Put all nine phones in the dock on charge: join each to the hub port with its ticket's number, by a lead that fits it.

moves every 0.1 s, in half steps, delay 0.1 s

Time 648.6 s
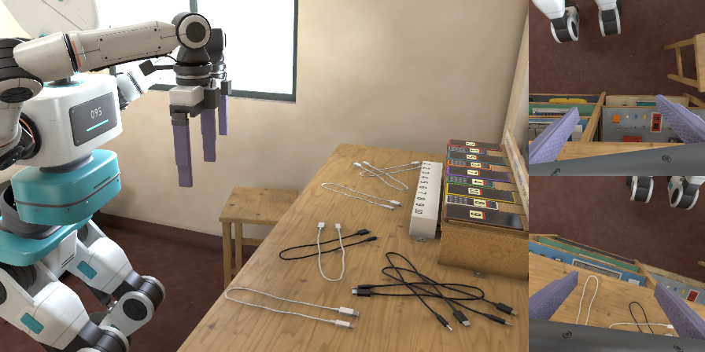C522 R465582465500600500522500598128e396528439 L466594555500600500522500598128e447539627

hold
R500496500 L500496500
R500488500e500488500 L500488500e500488500
R500474500e500474500 L500476500e500474500
R500462500e500462500 L500464500e500462500
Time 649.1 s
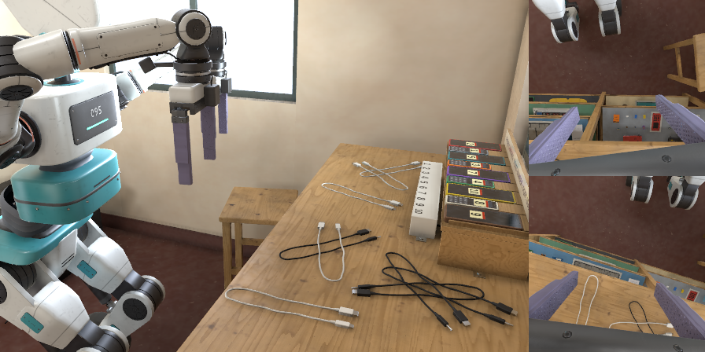C522 R465579465500600500522500598128e396525439 L466591555500600500522500598128e447536627

R500454500e501458502 L500454500e500458500
R500450500e501456502 L500448500e499456498
R500454500e501458502 L500454500e499456498
R500458500e500458500 L500458500e500458500
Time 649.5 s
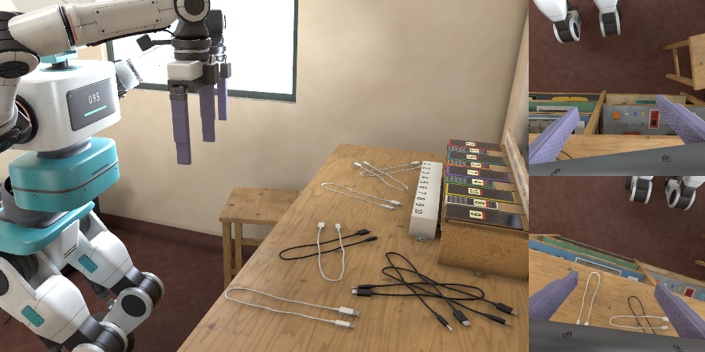C522 R465568465500600500522500598128e396515439 L466581555500600500522500598128e446526627

R500458500e500458500 L500458500e500458500
R500460500e500458500 L500460500e500460500
R500462500e500460500 L500460500e500460500
R500460500e500460500 L500460500e500460500
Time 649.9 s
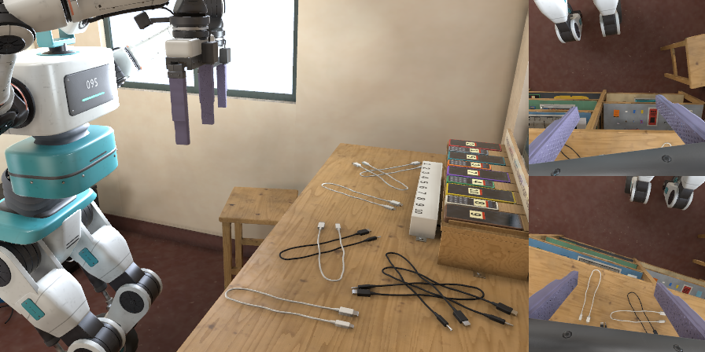C522 R465559465500600500522500598128e396506439 L466572555500600500522500598128e446517627

R500460500e500460500 L500460500e500460500
R500462500e500460500 L500462500e500460500
R500462500e500460500 L500462500e500460500
R500460500e500460500 L500462500e500460500
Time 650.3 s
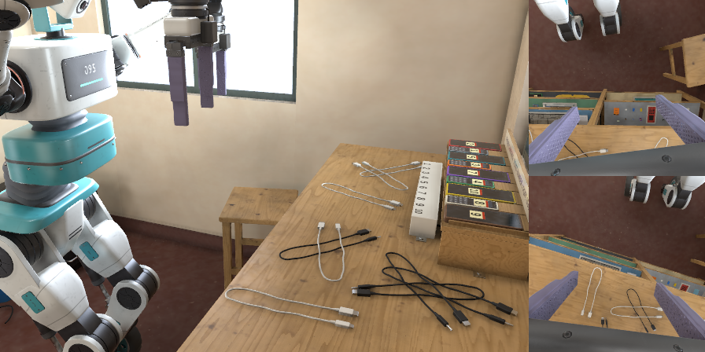C522 R465550465500600500522500598128e396497439 L466563555500600500522500598128e446509627

R500460500e500460500 L500460500e500460500
R500462500e500460500 L500460500e500462500
R500468500e501464497 L500468500e501464502
R500480500e500472496 L500480500e501472502
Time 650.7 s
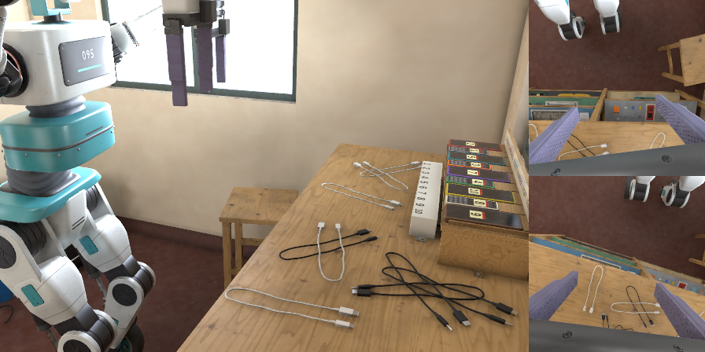C522 R465542465500600500522500598128e396489439 L466555555500600500522500598128e446500627

hold
R500500500
hold
hold
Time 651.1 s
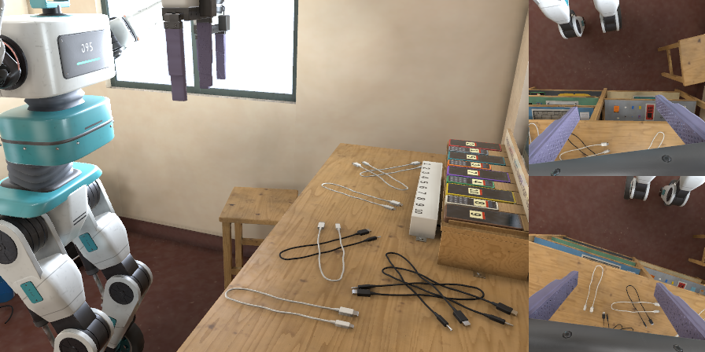C522 R465542465500600500522500598128e396487439 L466554555500600500522500598128e447499627

hold
B501500501
B504500509
B510500522
B516501537
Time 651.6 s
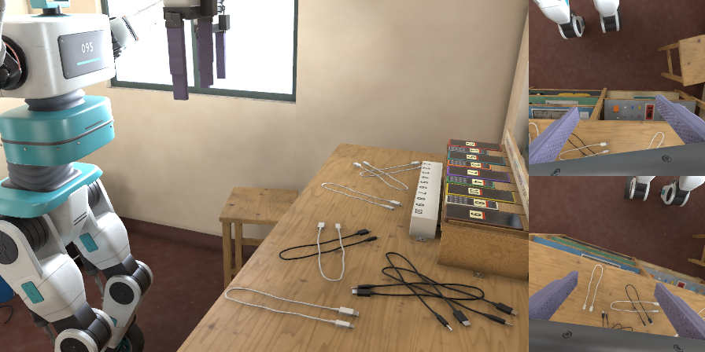C522 R468541467500600500520500598128e401487440 L466554557500600500520500598128e446499629

R504500503 L504502503 B522501551
L502502503 B527501561
R502500503 B530502567
B532502570
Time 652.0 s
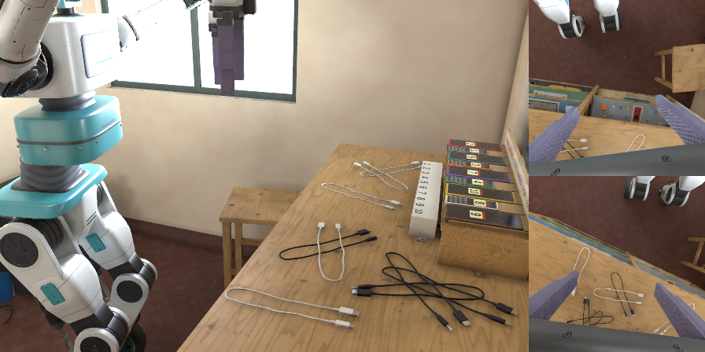C522 R489541485500600500504500600128e431487448 L474554573500600500504500600128e441499643

B531502571
B530502568
L498498501 B527502560
B522501550
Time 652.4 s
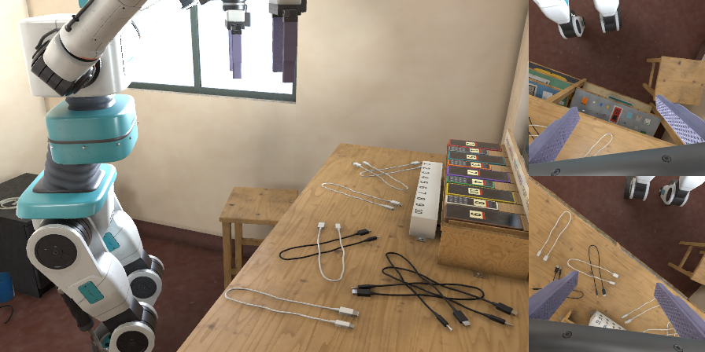C522 R513541513500600500483500599128e463487465 L479554596500600500483500599128e433499657

B516501539
R498498497 L498498497 B510500525
B505500510
R499500494 L500500496 B508500501
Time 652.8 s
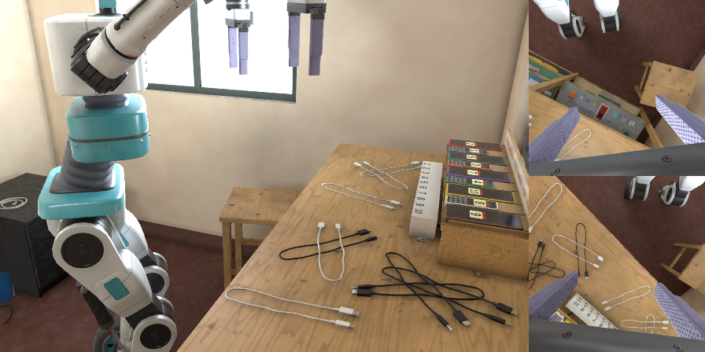C522 R522541529500600500473500596128e474487473 L480554608500600500473500596128e429499662

B518500499
B531500499
B544500499
B553500500
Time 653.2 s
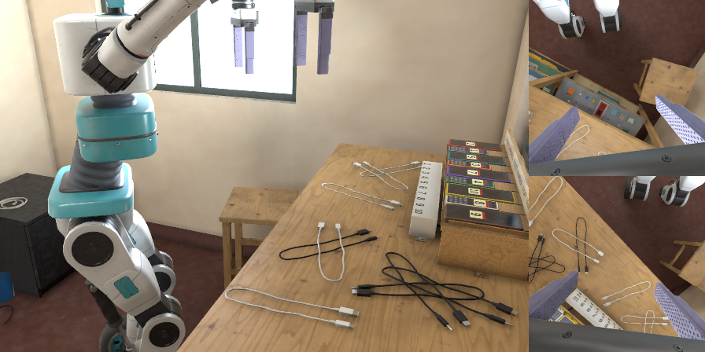C522 R531541530500600500473500596128e486487475 L489554610500600500473500596128e441499665

L503500501 B559500500
B562500500
R501500502 B562500500
B558500500
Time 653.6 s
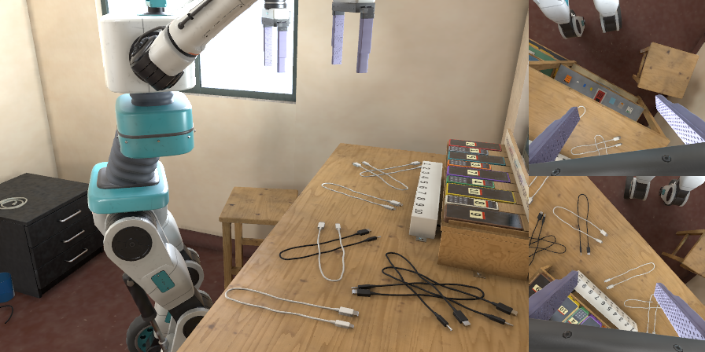C522 R556541537500600500473500596128e511487482 L514554617500600500473500596128e467499672

B552500499
B543500499
B532500500
B520500500
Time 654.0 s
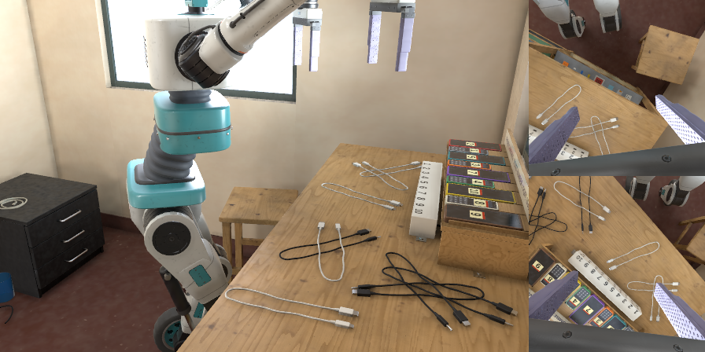C522 R578542543499600500473500596128e530487487 L535554622500600500473500596128e486499677

B507500499
B500500493
B498500481
R499500498 L501500497 B500500468
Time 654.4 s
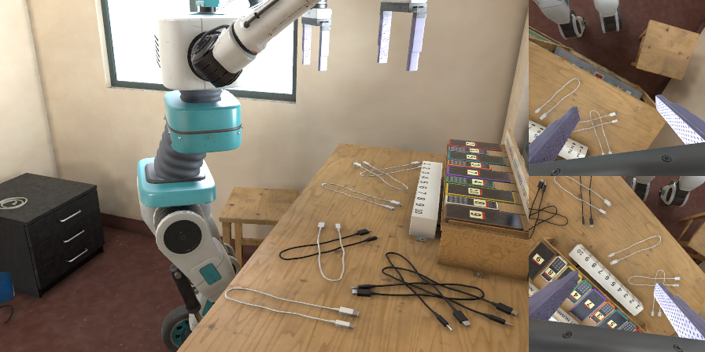C522 R580541542500600500475500597128e530487486 L539554622500600500475500597128e490499676

R503502496 B501500456
B501500446
B500500437
L499498498 B500500431
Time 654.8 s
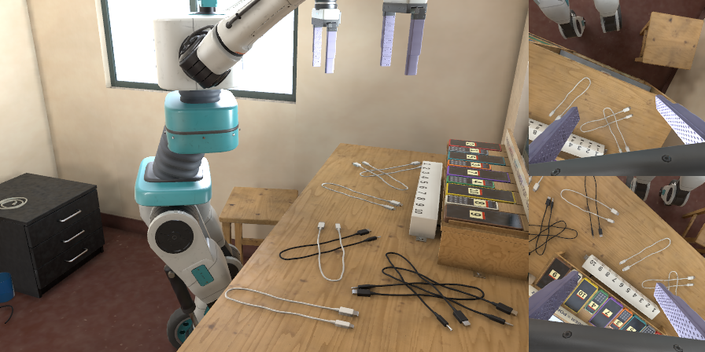C522 R575541522500600500489500599128e516487473 L546554607500600500489500599128e508499667

R499500498 B500500427
R499500498 L502500499 B500500425
B500500425
B500500428
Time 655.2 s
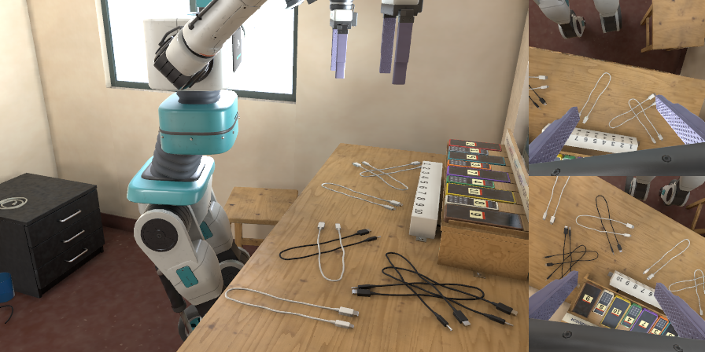C522 R562541494500600500511500599128e494487459 L554554583500600500511500599128e530499650

B500500433
B500500439
B500500448
R501500502 B500500459
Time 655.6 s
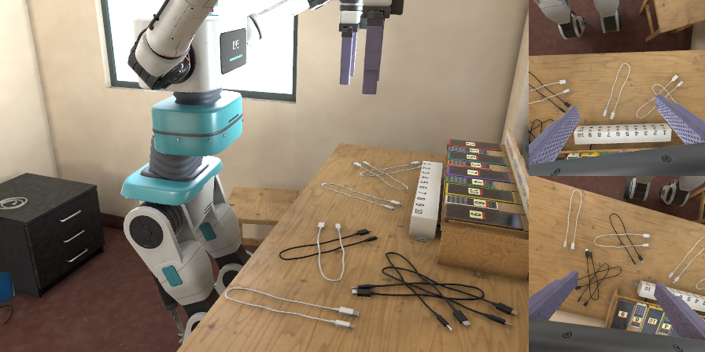C522 R546541472500600500531500595128e473487452 L555554561500600500531500595128e544499633

L499500503 B500500471
B500500483
R502500503
L501500502
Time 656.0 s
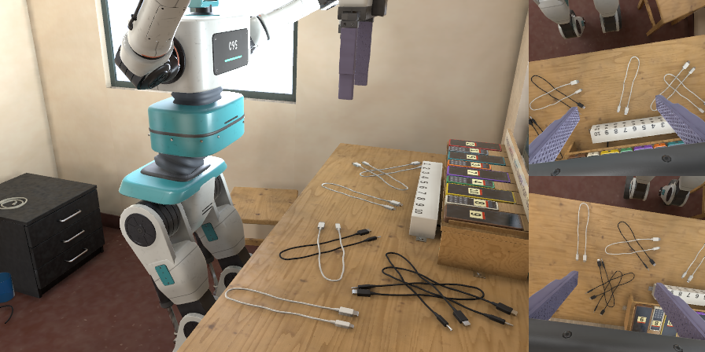C522 R539541464500600500538500592128e466487450 L554554553500600500538500592128e548499627

hold
hold
hold
hold
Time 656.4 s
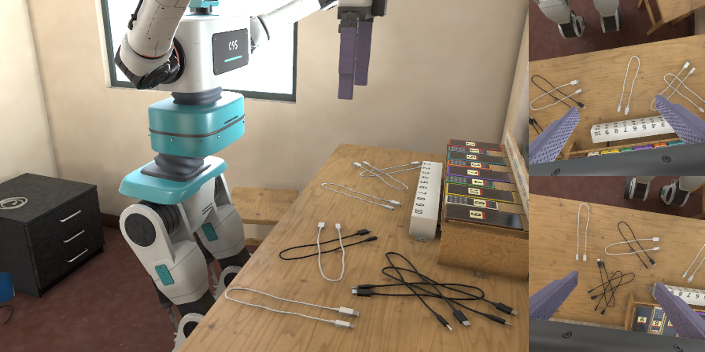C522 R539541465500600500538500593128e467487451 L555554554500600500538500593128e548499627

L496502497498498501500
L490504490494496506500
L480508481490494510500
L471510473486490517500
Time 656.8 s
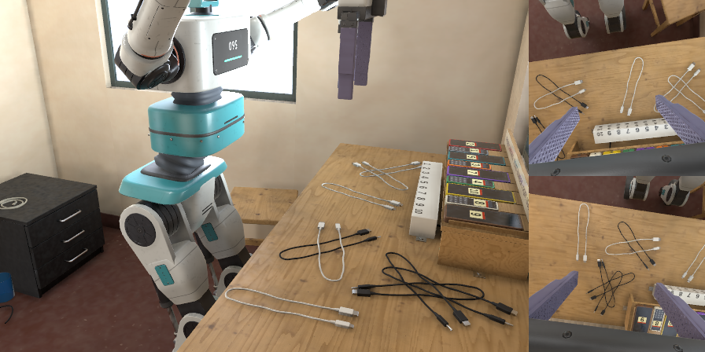C522 R539541465500600500538500593128e467487451 L552555551496600496535505593128e548500628

L462510464482486521500
L455508457480484525500
L447504450476480532500e507524512
L438496443474474540500e508528514
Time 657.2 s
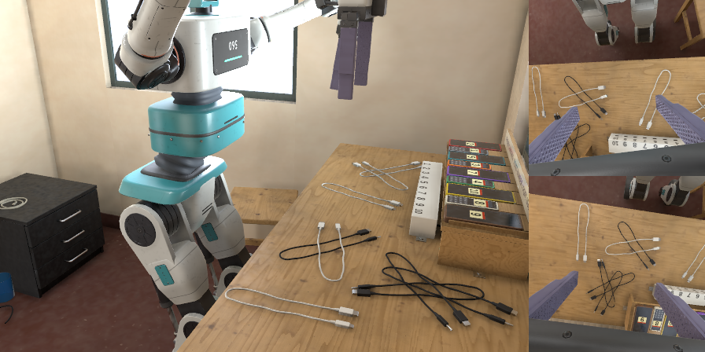C522 R539541465500600500538500592128e467487451 L543556542479596479521525595128e550505630

L434486441474468547500e510536517
L434472436473464554500e509540520
L436456435474460560500e508544523
L445440435476456568500
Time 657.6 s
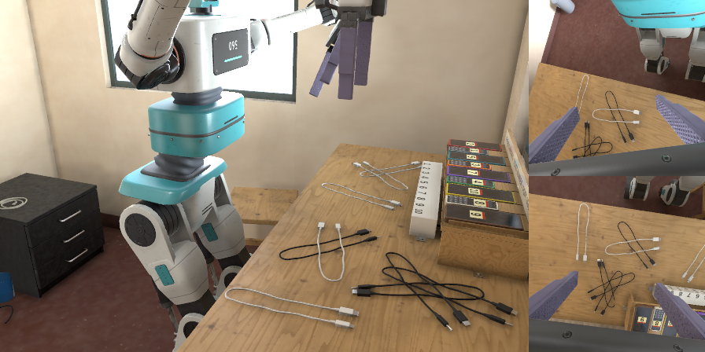C522 R539541465500600500538500593128e467487451 L528551528454575453481543588128e552513633

L460426437479452576500
L478414441481450584500
L502404446485448591500
L527398455489448598500
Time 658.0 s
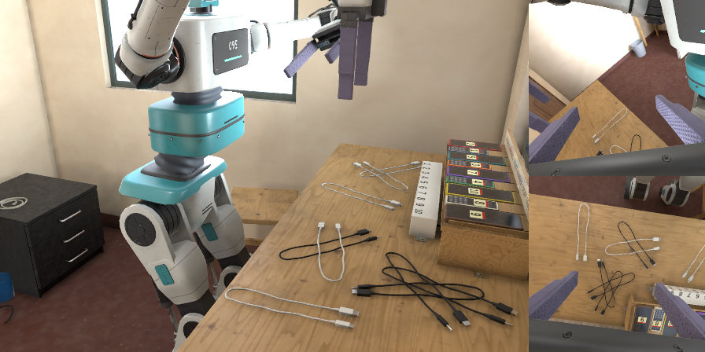C522 R539541465500600500538500593128e467487450 L523532515443533425428525565128e553524639

L554400465492448603500
L580406475495450609500
L603418488496452615500e488552527
L622436500495456618500
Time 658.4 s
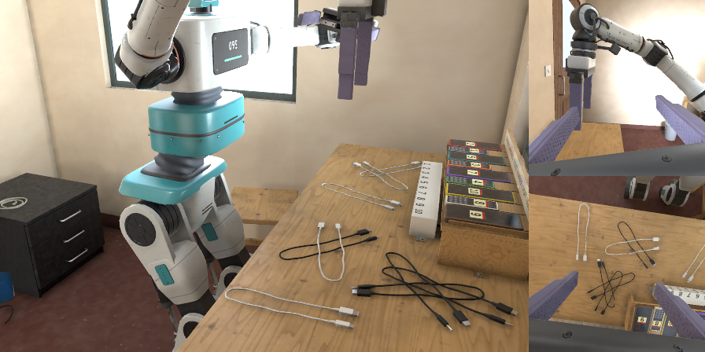C522 R539541465500600500538500592128e467487451 L540512510467491406416458533128e551533646

L633458512494458620500
L638480525492460621500
L635502536491462622500
L629526547488464621500e484528525
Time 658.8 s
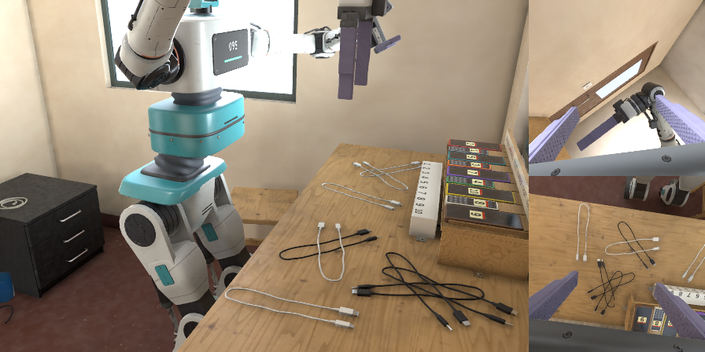C522 R539541465500600500538500592128e467488451 L569507515514477404476405519128e548541652

L621548556486464618500
L607566564483462613500
L589586569484460610500
L571600577485458605500
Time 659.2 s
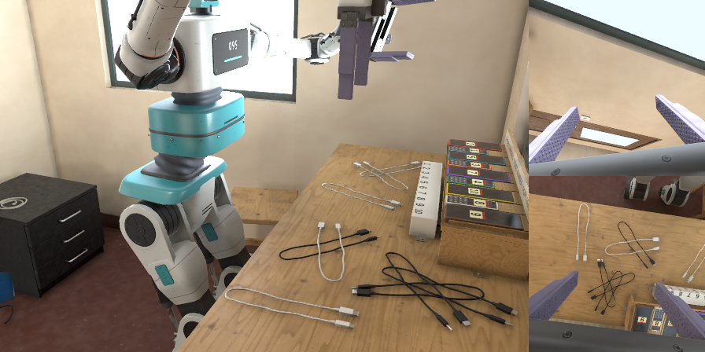C522 R539541465500600500538500593128e467487451 L592521528553497415551421535128e544546656

L551608582486456597500
L530614586487456590500
L513616589490454584500
L495610590494452579500
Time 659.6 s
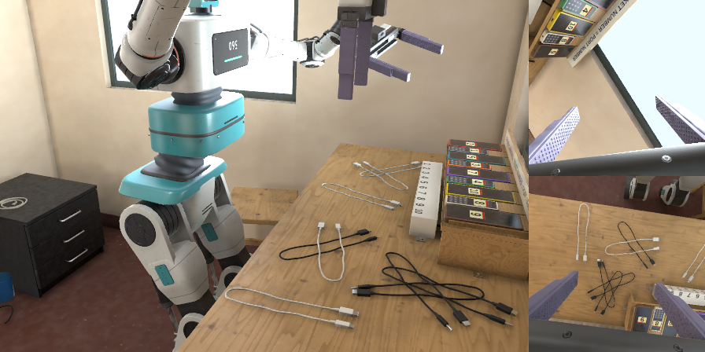C522 R539541465500600500538500592128e467487451 L599546547568533435573472562128e540548661

L481604589495452572500
L468596587497452564500
L461586586503454558500e492506509
L455574583504456553500e492510507
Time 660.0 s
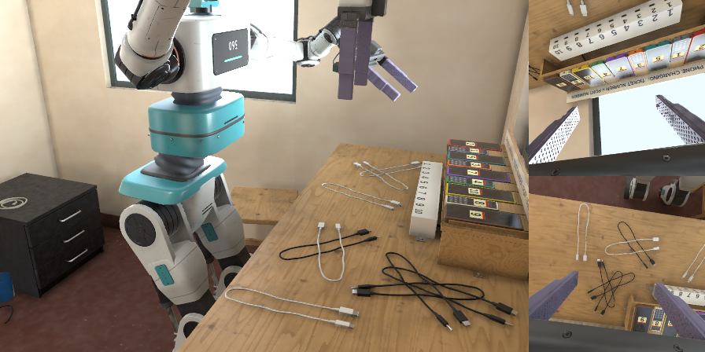C522 R539541465500600500538500593128e467487451 L593567566563565457551506586128e537548665

L453564579505458545500e492504509
L452552573507462537500e493500508
L454542565509466532500e496500505
L457534559509470527500e494504506
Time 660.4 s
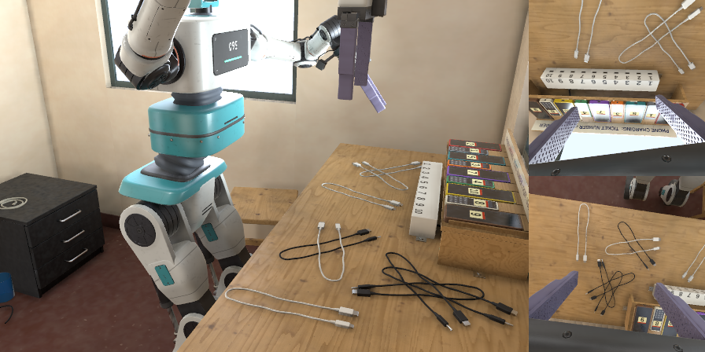C522 R539541465500600500538500592128e467487451 L582579583551583477521514597128e535549667

L460526552508474523500
L467520544508480518500
L476514534508484514500
L481508524506488510500
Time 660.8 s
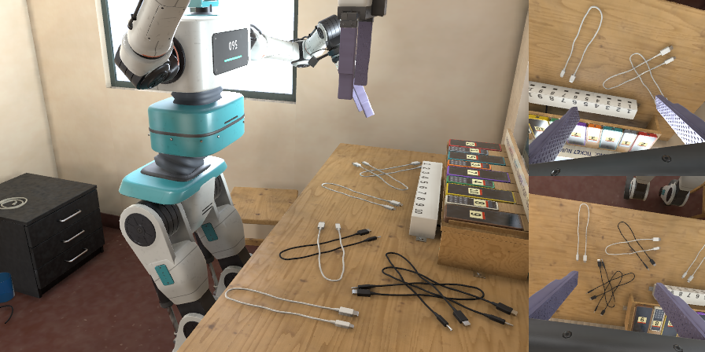C522 R539541465500600500538500593128e467487451 L575584592541591490503510599128e534548669

L488504516503492505500
L495502507
hold
hold
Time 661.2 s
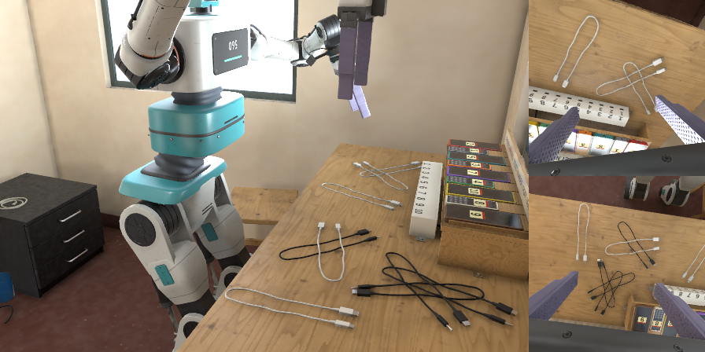C522 R539541465500600500538500592128e467487451 L573584595539592492499509600128e533548669

hold
R501500502
R502504508502502499500
R505508513506506499500
R505512518510510497500
R508514523512512498500
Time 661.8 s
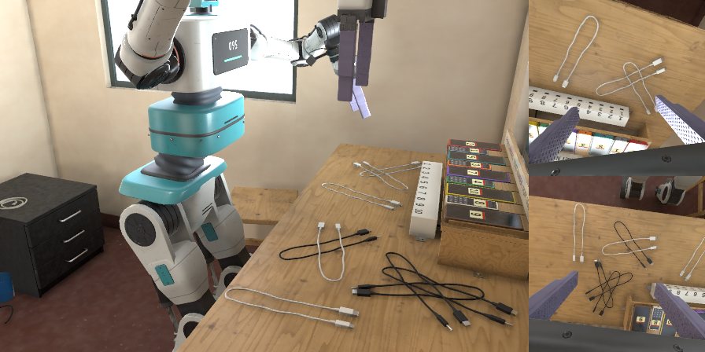C522 R540543468501600504542496591128e467488450 L573584595539592492499509600128e533548669

R509516532514514497500
R511518540517518497500
R511520544521522497500
R512520550524524498500e501526481
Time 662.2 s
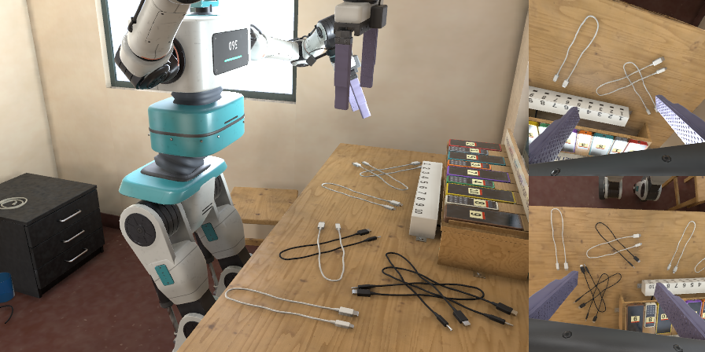C522 R542547476504599516554484583128e467491448 L573584595539592492499509600128e533548669

R511518556527528499500e500528479
R509516561531532501500e498528480
R509512566535534505500e498530480
R509506569539538508500e498532480
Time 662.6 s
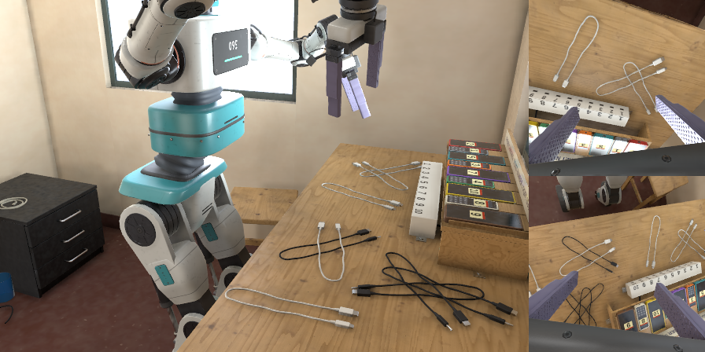C522 R544550489509593536571468563128e467497443 L573584595539592492499509600128e533548669

R508500571541542511500e495532480
R506494572543544515500e493534479
R506488572548546519500e492538477
R503480571550546524500e490540478
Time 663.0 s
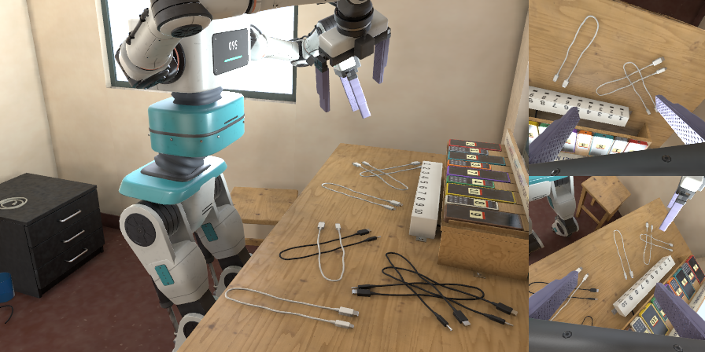C522 R546549505516578560590464524128e465505439 L573584595539592492499509600128e533548669

R503472567554548531500e488540479
R502464561556548538500e486542478
R503458554559548543500e484542479
R503452546560548546500e479542480
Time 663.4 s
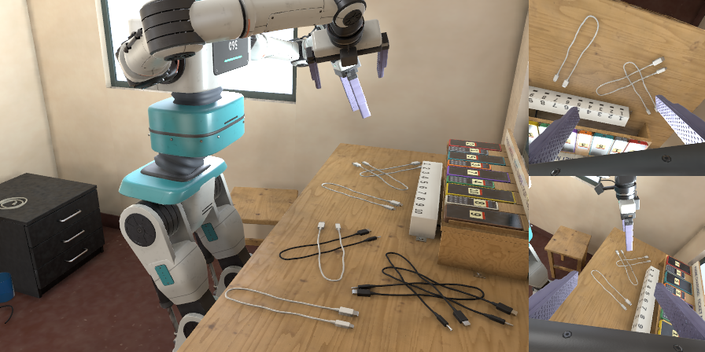C522 R547542518524554581597490478128e462513434 L573584594539592492499509600128e533548669

R504448536562546553500e478544481
R504444528565542558500e477540483
R504444516568540563500e472540483
R507444505569538565500e471542484
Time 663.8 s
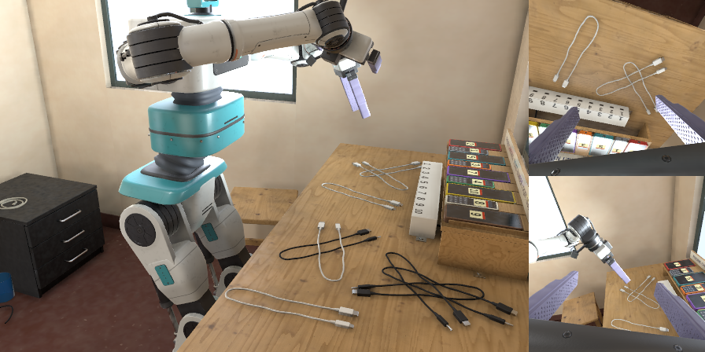C522 R548530525535525590577547457128e457522431 L573584595539592492499509600128e533548669

R509446495572536567500e470538487
R511450487576532570500e468536488
R518452479579532570500e472540491
R532456471582532573500e481536495
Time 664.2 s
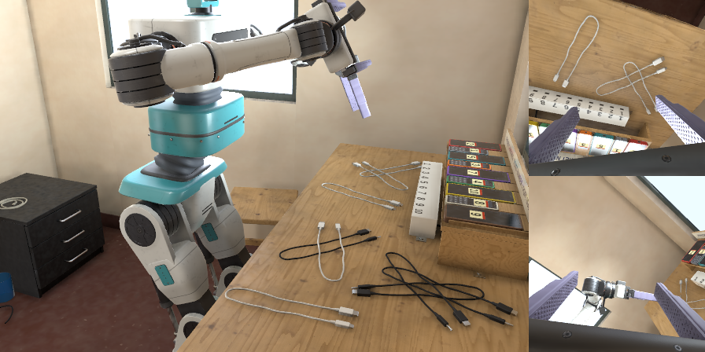C522 R550519522553498585529594484128e450530428 L573584594539592492499509600128e533548669

R546464467582532569500
R557478470575532559500
R559496471563534552500
R558516472554534547500
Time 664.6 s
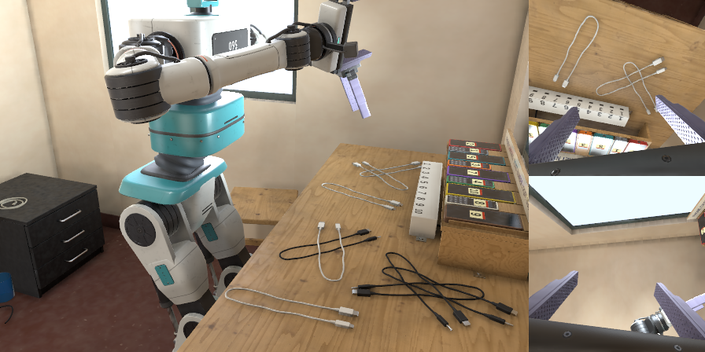C522 R562514515576486564486592538128e451534428 L573584595539592492499509600128e533548669

R551536472549532546500
R542552472545532548500
R531566473542532550500
R519578476537530550500
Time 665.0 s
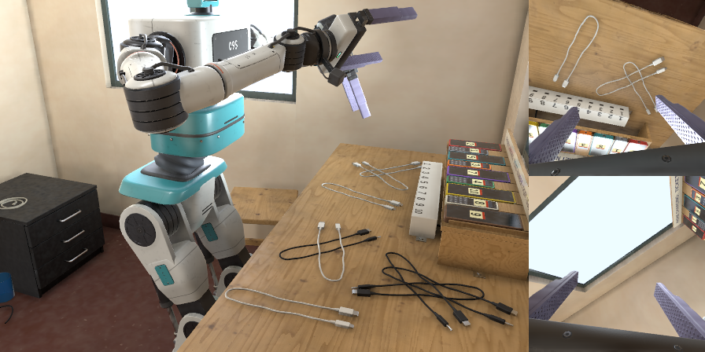C522 R571524510592499540470563571128e457538430 L573584594539592492499509600128e533548669

R506586478534530548500e524524510
R495590482529530548500e527524512
R482594485525528548500e526516513
R471594489522526547500e523516512
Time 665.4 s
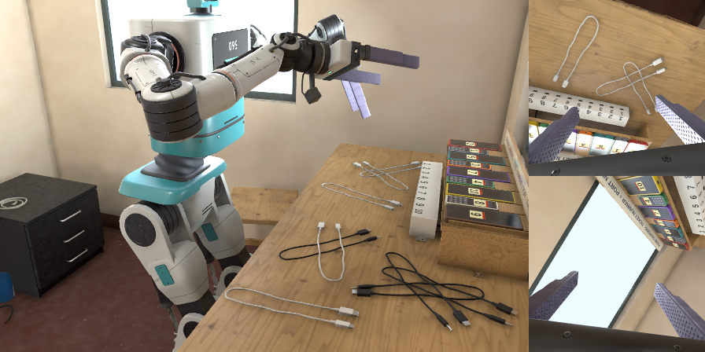C522 R570544506594526522470533590128e463543432 L573584595539592492499509600128e533548669

R462590489518524545500e521514513
R456588491513524543500e520516512
R449580492509522541500e518516511
R445574492508520539500e518514511 Le500506496
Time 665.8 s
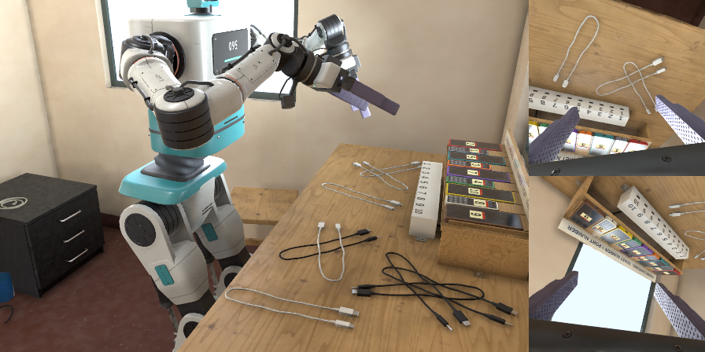C522 R560563504584553511479513597128e466547435 L573584594539592492499509600128e533548669

R443564493506518536500e516514512
R443556493503516533500e515512510
R445548492501516530500e515510510
R448542493499514526500e515510510
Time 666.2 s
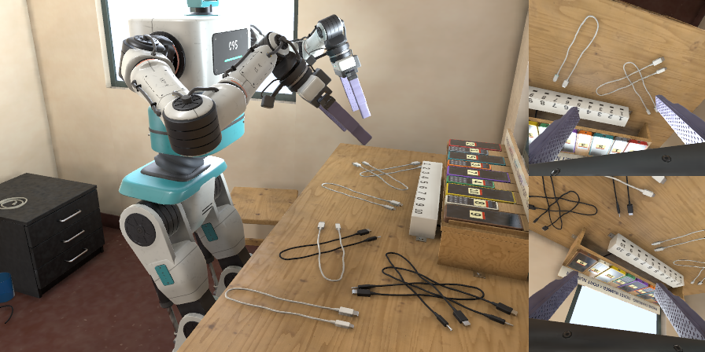C522 R548575502569572503490506599128e469550437 L573584595539592492499509600128e533549669

R452536492497512523500e511512508
R457528492497510520500e508510507
R464522493498508517500e507506505
R468518493496506514500e507504505
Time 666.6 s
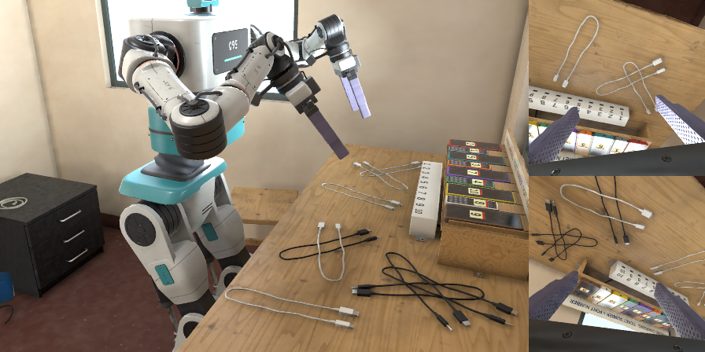C522 R538582501558581496496507600128e471552438 L573584595539592492499509600128e533549669

R476512495497504511500e508502507
R482508496498504508500e504506503
R489506497e502502503
hold
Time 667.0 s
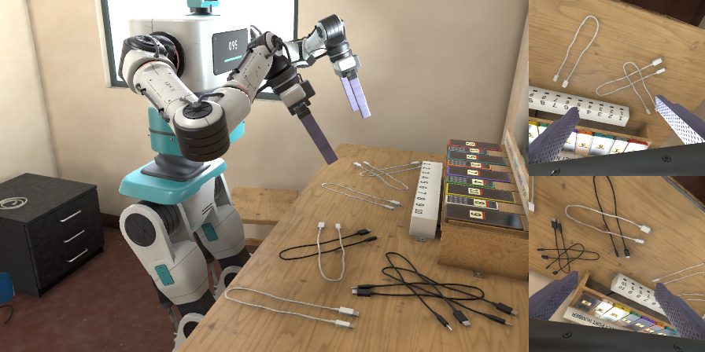C522 R534584500553585493499509600128e472553439 L573584594539592492499509600128e533549669

R500500500501500502500
hold
R500500500500500500500
R500500500 L499500498500500500460
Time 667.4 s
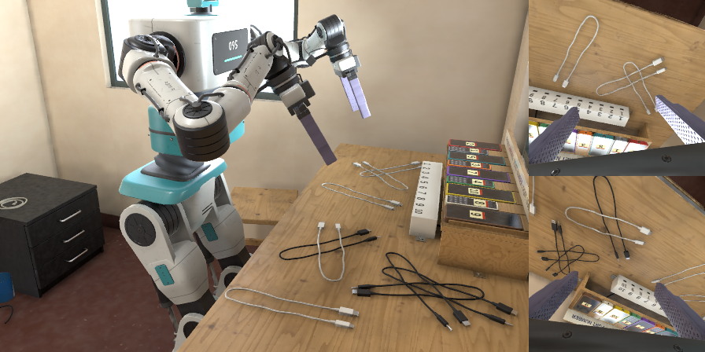C522 R534584500552585494499508600128e472552439 L573584594539592492499509600128e533549669

L506508478504510500460
L519522448506522499460
L532534418508534498500
L537540399510544497460
